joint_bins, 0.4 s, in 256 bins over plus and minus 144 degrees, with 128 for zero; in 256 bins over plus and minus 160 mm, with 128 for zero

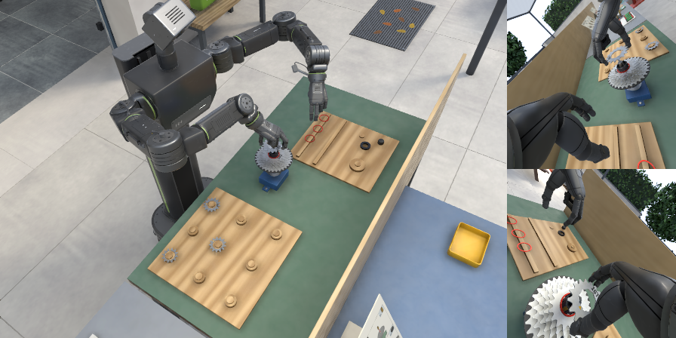R joints 109 15 -98 114 -113 68 -103, 440 91 204, 3 0 -100, 86 51 3, 65, tips 13 0 105, 20 77 105, 5 77 105, -8 35 51, -18 34 46. L joints 96 82 -84 115 105 -64 -16, 454 297 213, 0 0 -100, -67 74 0, 50, tips 13 -8 105, 20 -70 106, 5 -71 106, -8 -33 56, -17 -33 50. Torso joints 717. Base. Camera 1067 -626 1259, -45 44 -78, 74 67 -4

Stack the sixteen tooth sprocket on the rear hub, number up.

126 127 126 128 125 127 130 157 128 128 128 128 128 128 128 128 128 128 128 128 128 128 128 128 128 128 128 128 128 128 160 128 128 128 128 128 128 128 128 128 128 128 128 128 128 128 128 128 128 128
